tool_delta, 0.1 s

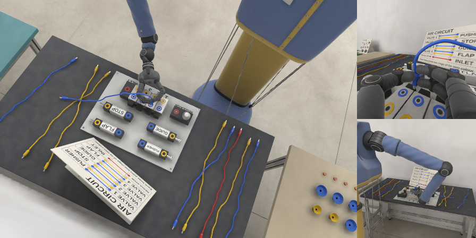R -20 1137 474, 12 7 -99, -99 11 -11, 2, tips 0 -14 157, 15 7 162, -15 13 160. Base. Camera 1251, 10 94 32, 99 -10 0

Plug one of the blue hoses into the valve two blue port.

R496498501500500500498t500516490i500484488m500485492 B500500500
